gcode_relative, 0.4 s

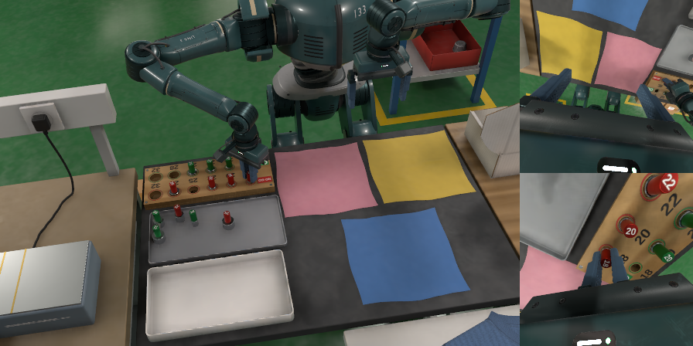R 340 -289 48, -1 0 -100, -71 -70 1, 16. L 416 23 314, 0 0 -100, 0 -100 0, 110. Base. Camera 1358 -334 1097, -70 5 -72, 15 99 -7

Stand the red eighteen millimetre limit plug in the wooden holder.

T1 G91 G1 X-0.1 Y0.0 Z-1.0 A0.0 B0.0 C0.0 S39.8
